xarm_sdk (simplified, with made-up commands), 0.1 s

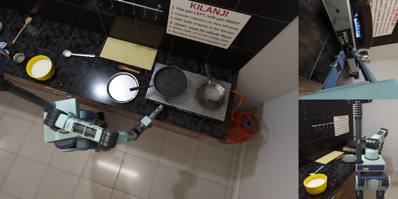R 684 14 872, 81 58 -6, 1 9 100, 30. Base. Camera 542 -305 2244, 5 28 -96, 98 -18 0
arm.set_servo_cartesian([684.3, 13.5, 872.5, 93.6, 4.0, 126.0])
arm.set_gripper_position(186)
base.move(0.0, 0.0, 0.0)

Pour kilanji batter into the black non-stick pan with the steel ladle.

arm.set_servo_cartesian([656.4, -0.8, 889.3, 93.4, 5.1, 127.5])
arm.set_gripper_position(248)
base.move(0.2, 0.0, 0.0)
